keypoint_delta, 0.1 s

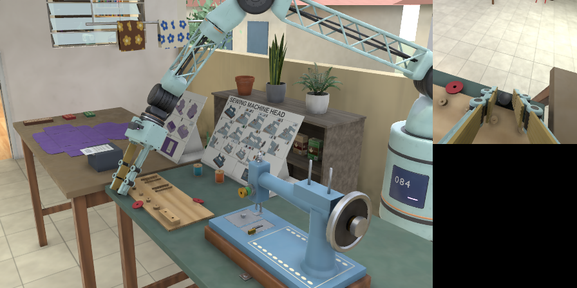R -333 578 1260, -42 81 -41, -71 0 71, 37. Base. Camera 610, 0 32 95, 100 1 0

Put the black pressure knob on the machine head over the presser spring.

R500500500482500518518500482 B500500500
